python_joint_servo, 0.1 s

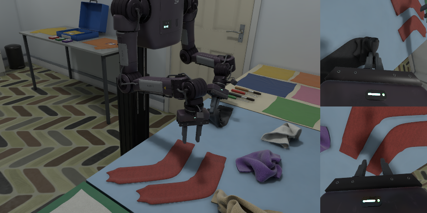R joints 2 4 5 103 13 -105 24, 450 -288 873, 0 0 -100, -66 -75 0, 41. L joints -4 14 -12 104 -74 -44 68, 383 34 846, 15 -58 -80, -45 -76 46, 6. Torso joints 806. Base. Camera 855 -1029 1425, -54 72 -45, 79 61 2
right.servo_j([0.028, 0.062, 0.082, 1.804, 0.232, -1.837, 0.410])
right.gripper.move(0.041)
left.servo_j([-0.075, 0.250, -0.204, 1.820, -1.297, -0.764, 1.190])
left.gripper.move(0.006)
torso.move(0.806)
base.move(0.000, 0.000, 0.000)

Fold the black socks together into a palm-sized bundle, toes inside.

right.servo_j([0.028, 0.063, 0.082, 1.804, 0.232, -1.838, 0.410])
left.servo_j([-0.092, 0.316, -0.186, 1.826, -1.258, -0.644, 1.268])
left.gripper.move(0.004)
